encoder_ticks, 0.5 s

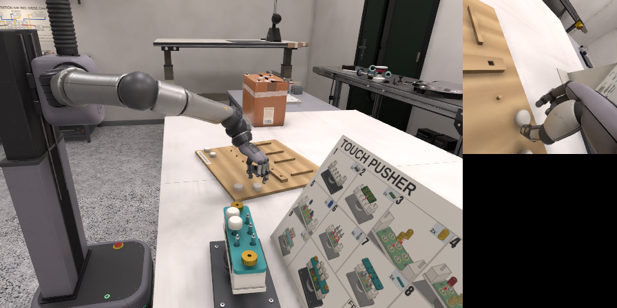R joints 99 44 59 80 -119 -67 98, 606 -284 791, 0 0 -100, 64 -77 0, 22, tips 12 15 105, 12 64 106, 6 36 62, -8 34 55. Torso joints 685. Base. Camera 362 -1067 1220, 19 90 -39, 98 -20 2
3173,2549,2721,2956,692,1285,3165,22,12,15,105,12,64,106,6,36,62,-8,34,55,685,0,0,2048

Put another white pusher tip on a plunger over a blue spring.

3142,2532,2707,2930,685,1316,3182,22,13,15,105,12,64,106,6,36,62,-8,34,55,685,0,0,2048
